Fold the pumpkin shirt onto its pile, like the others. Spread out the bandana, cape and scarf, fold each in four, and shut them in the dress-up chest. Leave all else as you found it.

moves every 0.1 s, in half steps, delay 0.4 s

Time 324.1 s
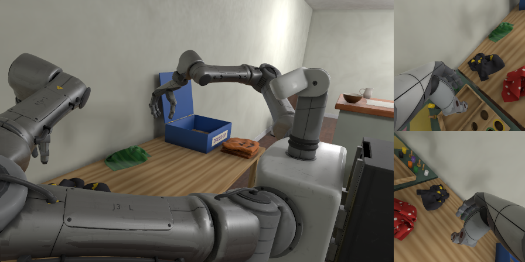C518 R468566499505600499404505529043t514521634i525581636m506581635r489581631e574524527 L404571403504600496568494427043t514479634i525420635m506419635r489419631e443540302

R473562470497492494500 L527548524494504494500
R477556472497494494500 L523542520494504494500e487508527
R483544477499494496500 L520534517496502496500e489510523
R489530483499496496500 L516524513497502497500e492508517
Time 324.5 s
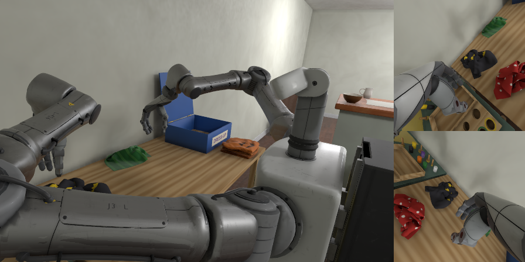C518 R462580493512599498403512523044t514521634i525581636m506581635r489582631e563527527 L409582409507599491566488425043t514479634i525420635m506419635r489419631e440544307

R496516490 L510514507e494506511
Le496506507
hold
hold
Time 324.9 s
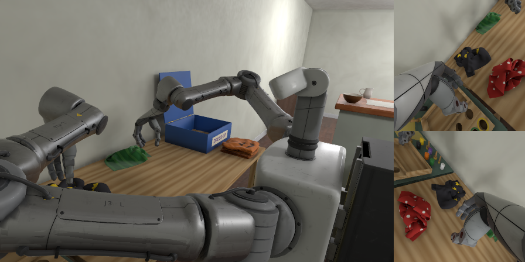C518 R457591487516599497403517518044t514521634i525581636m506581635r489582631e554531526 L413591413511599487564483425043t514479634i525420635m506419635r489419631e437546311

hold
hold
hold
R501498501
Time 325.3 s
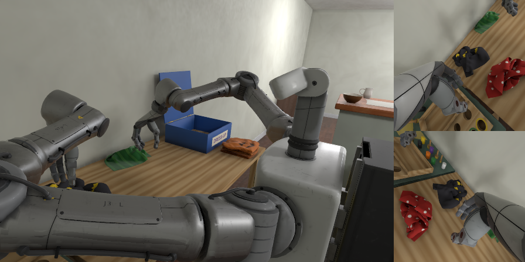C518 R456592486517598497403518518044t514521634i525581636m506581635r489582631e552532526 L414592413511598487563482424043t514479634i525420635m506419635r489419631e437547312

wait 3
R501506496501496501500t500501500i500499500r500497500 L506506500500504500500t501496500i500504500m500504500r500503500
R500512494501492501500t500507499i500496499m500498499 L507514501501510501500t500495500i500502500m500501500r500504500
R499518493500490503500t500501500i500498500m500499500r500500501 L509522506503516500500t501485497i499508499m500504499
R499522493500488503500t500503500i500498500m500499500r500499500 L510528507503520500500t500499500i500502500m500502500r500501500
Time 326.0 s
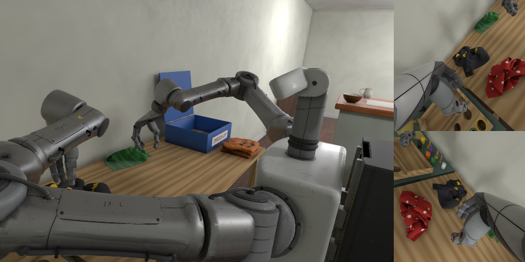C518 R456592487517598497403518518044t514521634i525581636m506581635r489582631e552532526 L414592413511598487563482424043t514479634i525420635m506419635r489419631e437547312

R499528490500484503500t500510498i500494499m500497499r500499500 L513534507503524500500t500494499i499505499m500503500r500501500
R499532490499484501500t500500501i500499500m500498500 L513536507504528501500t499506501i500498500m500501500
R497532489500484503500t500504500i500497500m500498500 L513536507504528501500
R497532489500484503500t499494501i500503501m500500501e492518503 L513536507503528500500
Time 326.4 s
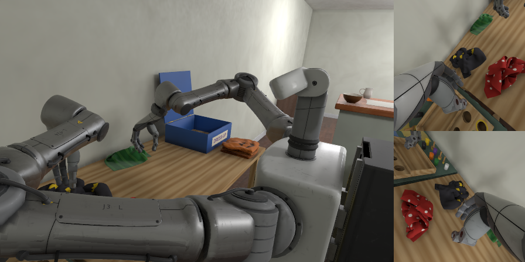C518 R456595486516599498402516512039t514524634i525578635m506580635r489580631e552534527 L415596414510599487556483419029t515469633i525425635m506422635r489422631e436548311

R499532490499482504500e492518503 L513536507503528500500
R499532490499482504500 L513538507503528500500
R499532490500484503500 L514538508504526501500
R499532490500484503500 L514538508503526500500
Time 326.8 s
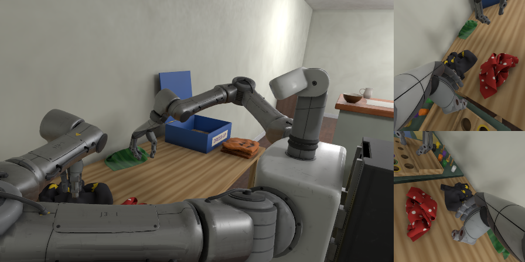C518 R455602484515599500401515500032t515528634i525575635m506577635r489579631e550538528 L417604416507599487540486409033t515474634i525424635m506424635r489423631e436553311

R497532489499484504500 L511536508501528501500
R497532489499482504500 L511538508503528503500
R499532490500482503500 L513538507504528501500e494520511
R497530492500484503500 L513536507503528500500
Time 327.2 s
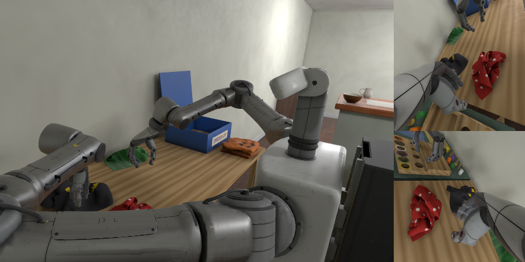C518 R454609482513599502402513488037t514524634i525577636m506578635r489579631e549542529 L419612417504599488521488403034t514475634i525424635m506424635r489423631e435558311

R499530490500486503500 L513532507503526500500
R499526490500486503500 L511530506503522500500
R499520493500488503500 L509524506503518500500
R500514494499492501500 L507518504501512501500
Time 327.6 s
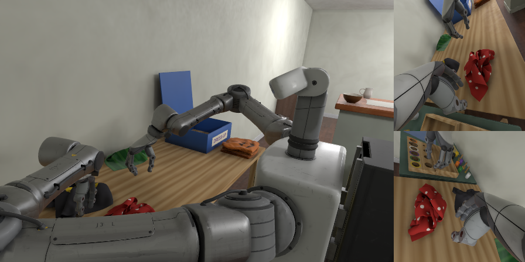C518 R452616480510599503404511475038t514524634i525577636m506578635r489579631e548547529 L421620419500599490500490401034t514475634i525424635m506424635r489423631e434562312

R500506497499496501500 L506508503501506501500
L504502499500502500500
R503498500
hold
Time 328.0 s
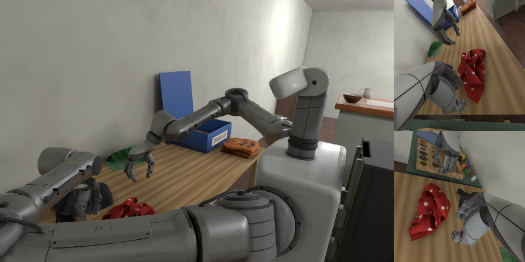C518 R452622478508600504406509466038t514524634i525577636m506578635r489579631e546550530 L423626421499600491485491402034t514475634i525424635m506424635r489423631e433566314

R504500499 Lt500499500m500501500r500501500
R511502494500502503500 L503504500501502499500t500500501m500500501r500503500
R520506489499504507500 L503512500503504500500t501491499i500504500m500502500
R530512481497506511500 L504518499503506500500t500499500i500500501m500501500r500500501
R535516476496506516500 L506522497504506499500t500499500i500502500m500502500r500501500
